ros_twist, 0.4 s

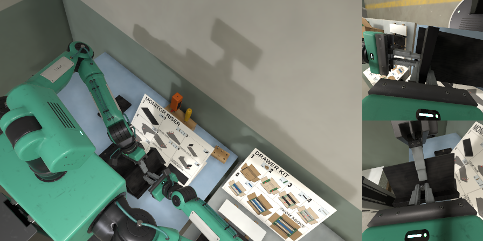R 303 -114 260, 1 82 -57, 100 -2 -1, 13. L 309 -78 275, -1 -57 -82, 0 82 -57, 16. Base. Camera 14 -324 1378, 45 22 -86, 63 -77 14

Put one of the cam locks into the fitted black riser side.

right_twist: {linear: {x: 0.001, y: 0.004, z: -0.003}, angular: {x: 0.01, y: 0.00, z: 0.00}}
right_gripper: {position: 0.026}
left_twist: {linear: {x: 0.000, y: 0.000, z: 0.000}, angular: {x: 0.00, y: 0.00, z: 0.00}}
left_gripper: {position: 0.000}
cmd_vel: {linear: {x: 0.000, y: 0.000}, angular: {z: 0.000}}
